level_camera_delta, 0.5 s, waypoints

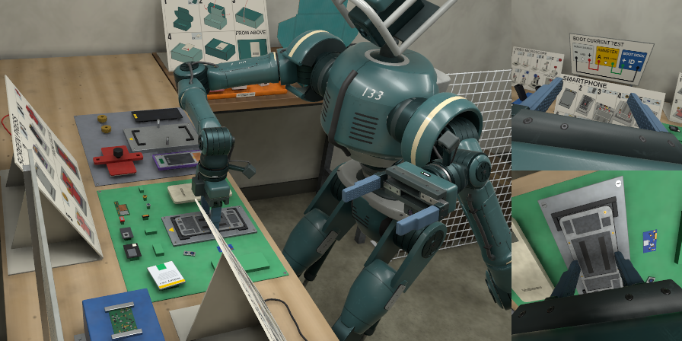R -28 838 1159, 0 100 0, 37 0 -93, 59. L 234 506 756, -83 11 -55, -53 13 83, 110. Base. Camera 862, 5 51 86, 100 -10 0

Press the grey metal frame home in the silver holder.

R500516502500500500500 L500501500 B500500500
